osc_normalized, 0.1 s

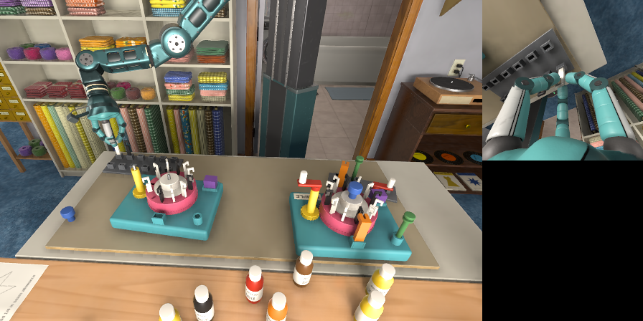R 581 -27 92, 0 0 -100, -11 -99 0, 12, tips 0 -14 152, 12 7 152, -13 7 153. Base. Camera 570 830 559, -39 -70 -59, -87 49 0

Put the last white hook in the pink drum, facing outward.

[0.000, 0.000, 0.000, 0.000, 0.000, 0.000, 0.87, 0.000, 0.013, 0.000, -0.012, -0.007, -0.001, 0.020, -0.009, 0.000, 0.000, 0.000, 0.000]
